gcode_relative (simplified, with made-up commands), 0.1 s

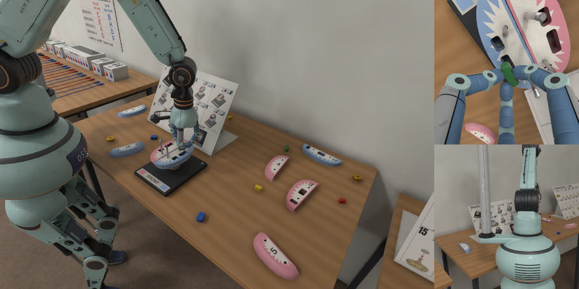R 445 -43 124, -3 2 -100, 28 96 1, 13, tips 0 -12 145, 16 8 146, -11 6 145. Base. Camera 446 -705 598, 14 80 -58, 99 -14 4

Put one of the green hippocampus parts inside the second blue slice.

G91 G1 X-0.1 Y-0.2 Z-6.2 A0.0 B0.0 C0.0 S0.0
